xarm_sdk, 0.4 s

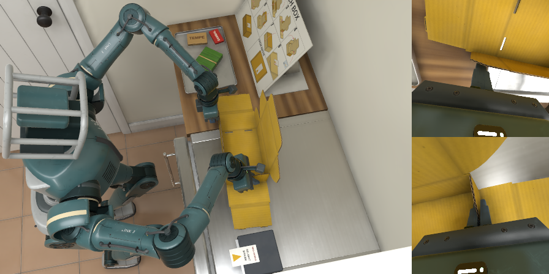R 579 -132 20, 52 -4 -85, -8 -100 0, 2. L 482 115 37, 7 -7 -100, -8 -99 7, 0. Base. Camera 373 -557 1262, 5 44 -89, 98 -18 -3
right.set_servo_cartesian([579.1, -132.5, 19.7, 179.9, -31.7, -4.2])
right.set_gripper_position(17)
left.set_servo_cartesian([481.6, 115.2, 37.0, 176.1, -4.0, -4.1])
left.set_gripper_position(0)
base.move(0.0, 0.0, 0.0)

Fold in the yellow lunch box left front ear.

right.set_servo_cartesian([576.9, -134.9, -9.4, 178.7, -32.9, -4.1])
right.set_gripper_position(0)
left.set_servo_cartesian([522.6, 106.8, 25.6, 174.1, -3.6, -4.5])
left.set_gripper_position(3)
